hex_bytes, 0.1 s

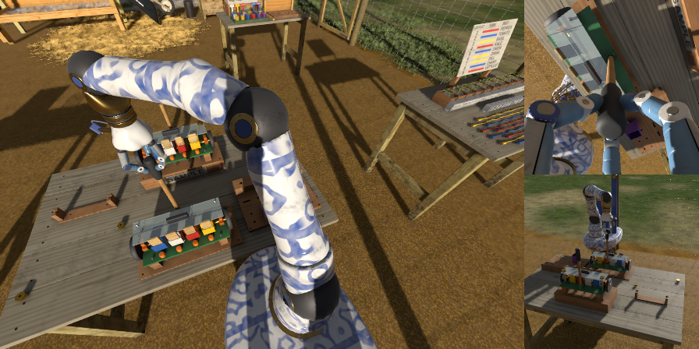R -308 421 384, 0 100 0, 63 0 77, 20, tips 0 -18 145, 15 9 145, -16 9 146. Base. Camera 785, 0 77 64, 100 0 0

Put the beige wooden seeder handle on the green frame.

8027FF820800800800F61800800800800800800800800800800800800
